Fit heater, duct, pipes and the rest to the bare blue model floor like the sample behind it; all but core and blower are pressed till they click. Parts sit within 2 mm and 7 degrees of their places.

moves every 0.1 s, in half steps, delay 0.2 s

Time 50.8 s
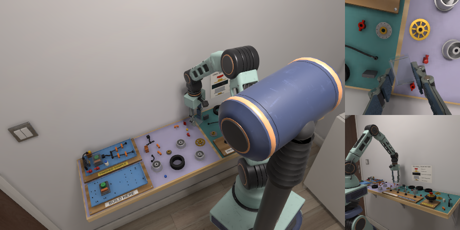C544 R505727476499600501434500425041e541608412

R399488422500510498500
R398494420500510500500
R399496422500512502500
R401500423498512501500
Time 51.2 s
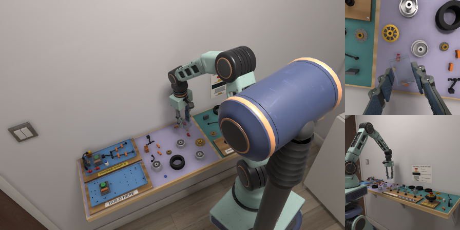C544 R485722461501600501429501429041e534605404

R401502423500512502500
R401502425500514500500
R399502424500514500500e457512492
R399502424500514502500
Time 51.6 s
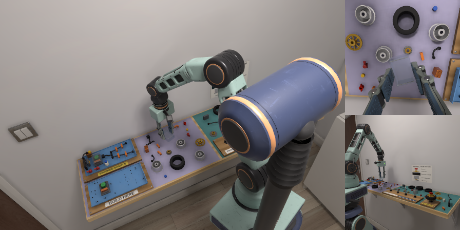C544 R463722444500600501423501437041e524606400

R401504423500514502500
R401504423500516502500
R399506422500514502500
R401506423500514502500
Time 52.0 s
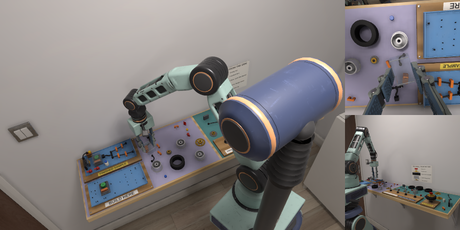C544 R441723427500600500416501446041e513610398

R401506425500514502500
R401508425500512500500
R399510422500510500500
R399512422501510502500
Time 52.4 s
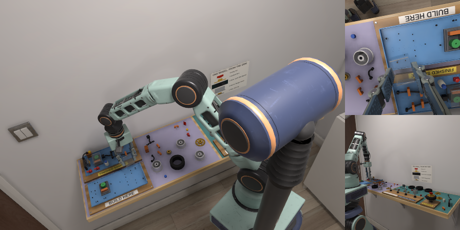C544 R420724410501600500411501454041e498618393

R408512431501510502500
R420516440
R446524458500504502500
R472528479
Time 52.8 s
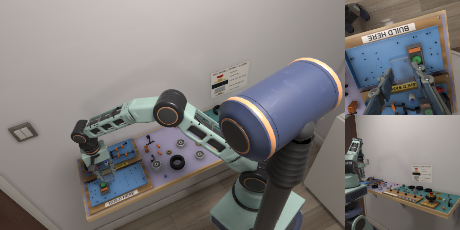C544 R399727394501600501408501460041e483631386

R491518494
hold
R500500500
hold
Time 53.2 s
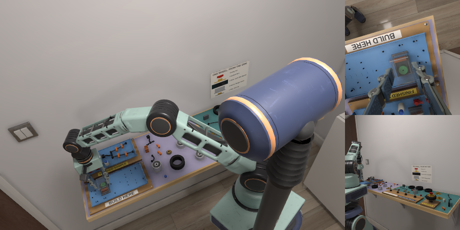C544 R396731391500600501408500461041e480634384

hold
hold
R502506500
R502510500
R500514502
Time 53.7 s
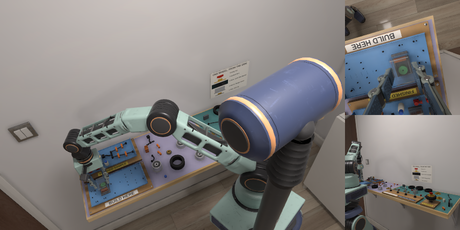C544 R396731391500600500408500461041e479634384

R500516500
R500514500
R500510500
R500506500
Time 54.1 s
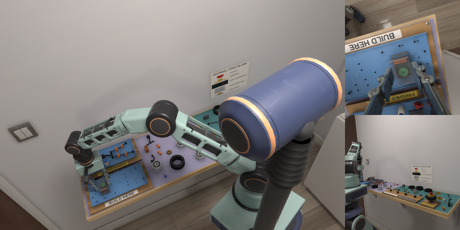C544 R396735391500600501408500461041e479635385

R500506500
R502504499
R504502499
R501500502
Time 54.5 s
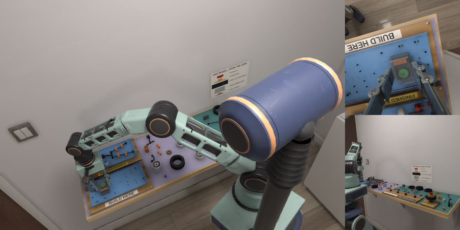C544 R396736391500600500408500461041e479636385

R497500505
R496500501
R497500497500500500500
R500502498
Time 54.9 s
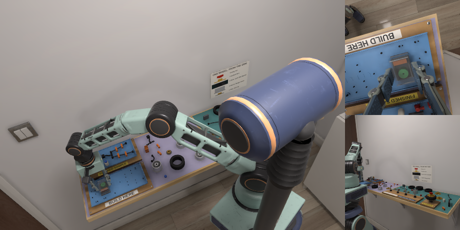C544 R396736391501600500408501461041e478636385

R504506499
R502508500
R500508500
R500508500
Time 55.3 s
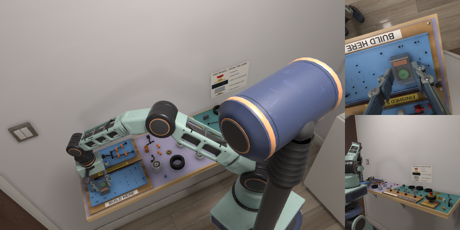C544 R396737391500600500408500461041e479636385

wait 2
R502520500499500498500
R502532500499500496500e489522510
R504544501499500494500
R504552499
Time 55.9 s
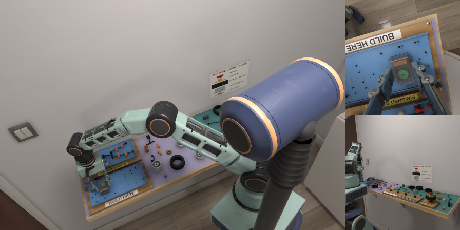C544 R396737391500600500408500461041e478637386

R504552499
R504550499
R504538501
R502524500501500496500
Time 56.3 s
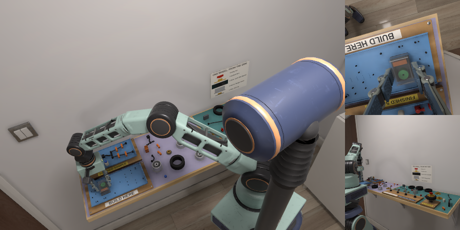C544 R396737391500600500408500461041e478638386

R502516500500500498500
R502510500
R500508500
hold
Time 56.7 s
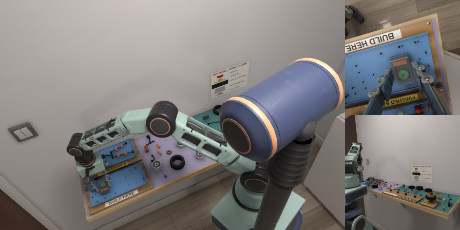C544 R396737391500600500408500461041e478637386

hold
R500502500500500500500
hold
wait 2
R500502500500500500510
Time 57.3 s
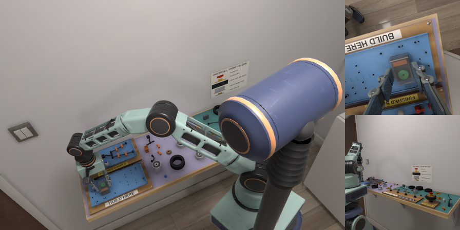C544 R396737391500600500408500461041e478637386

R500502500500500500509
hold
hold
R500490500
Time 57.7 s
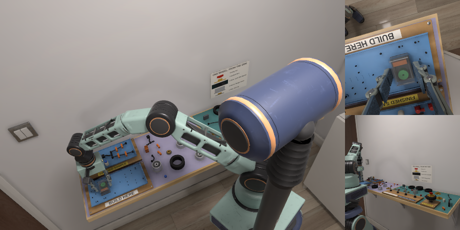C544 R396737391500600500408500461050e478636386

R500468500500500498500
R509452514
R528448546500498500500
R549458578502496500500
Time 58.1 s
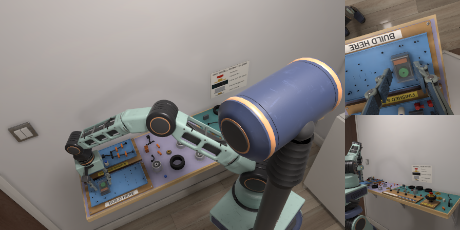C544 R397731392501600500408501461050e480634386

R561476599502496500500
R567492607502494500500
R569500609502492500500
R569502609504492501500
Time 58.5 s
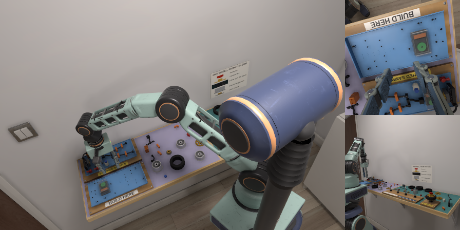C544 R409725412500600501409500458050e490625394

R569506609504494501500
R569510609504494501500
R569512609503492503500e542496547
R567514607503492503500e542500549
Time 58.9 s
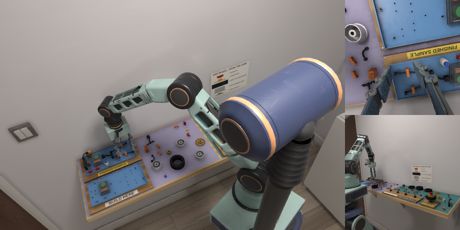C544 R424727436498600504412500453050e500621402

R566516604502494500500
R560522594502496500500
R544524572502498500500
R528520546
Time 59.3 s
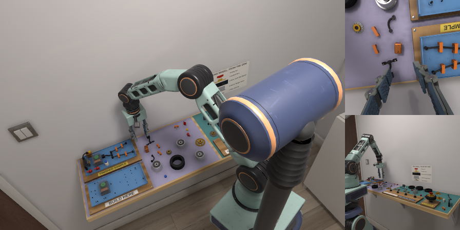C544 R438730458496600505414500449050e508623413

R510510519
hold
hold
hold
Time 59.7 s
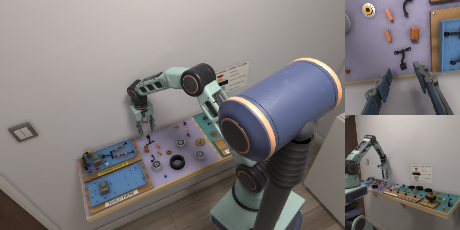C544 R441733465496600506414500448050e509624416

R500516502500500500474
R499532504
R497546503
R498548501
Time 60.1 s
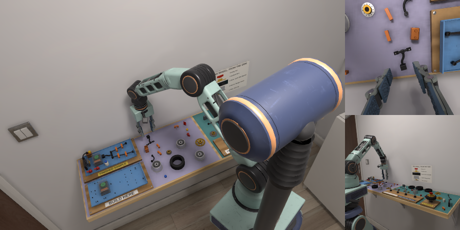C544 R441736465496600506414500448040e508626416

R500540502
R500528500
R500514500
hold
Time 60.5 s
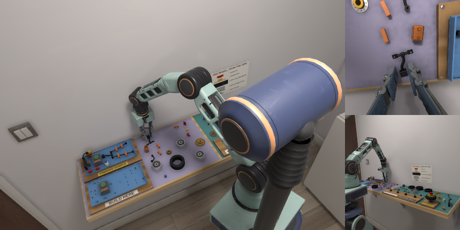C544 R441745465497600506414500449024e506630418

hold
hold
R500500500500500500483
hold
hold
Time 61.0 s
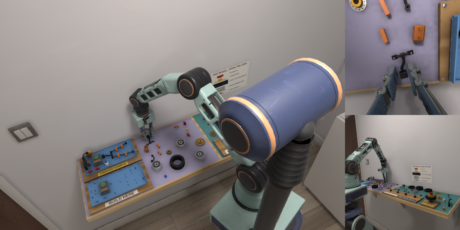C544 R441745465496600506414500448024e505630419

hold
hold
hold
R500496498
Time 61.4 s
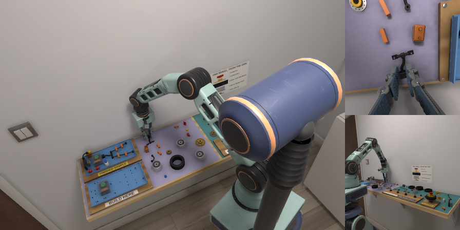C544 R441745465496600506414500448015e505630419

R500476500
R498450500
R497422497
R493408488500498500500
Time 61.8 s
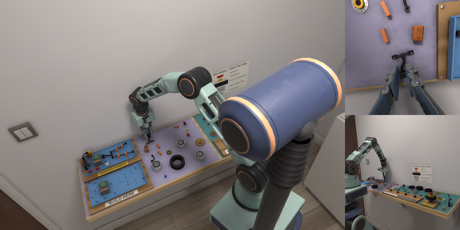C544 R441740465496600506414500448015e507627417

R476428453500482500500
R456462417500462498500
R444486398500446498500
R443494396500436500500e490494481
